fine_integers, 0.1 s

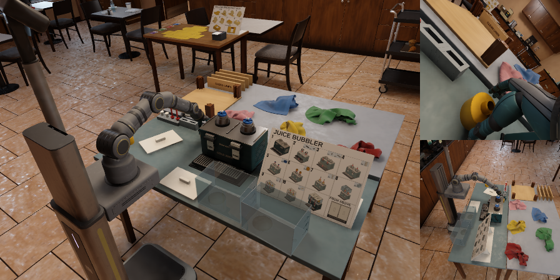R 685 61 50, -1 -1 -100, 100 0 -1, 75, tips 12 -4 105, 18 83 106, 3 83 105. Base. Camera -487 -956 1005, 64 53 -55, 60 -79 -7
68525,6071,4981,22205,22211,-142,7461,1236,-438,10469,1797,8309,10567,320,8258,10541,0,0,0

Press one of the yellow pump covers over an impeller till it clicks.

68618,6053,3924,22197,22200,-110,7457,1226,-436,10467,1791,8305,10569,325,8277,10541,1,-1,1
